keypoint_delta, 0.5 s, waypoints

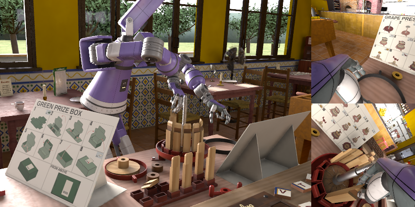R 105 381 1547, -28 94 -20, 53 -2 -85, 2, tips 14 38 124, 26 54 125, 6 56 125, -9 35 63. L 377 482 1726, -5 82 -57, -100 0 9, 68, tips 15 -5 125, 24 -88 125, 6 -88 125, -10 -41 65. Base. Camera 616, 1 22 98, 100 -3 0

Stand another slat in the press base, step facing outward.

R499503501503501496498501503t506539476i493481490m499480489r500500499 L500500500496500500504500499t500500500i500500500m500499500r500500500 B500500500
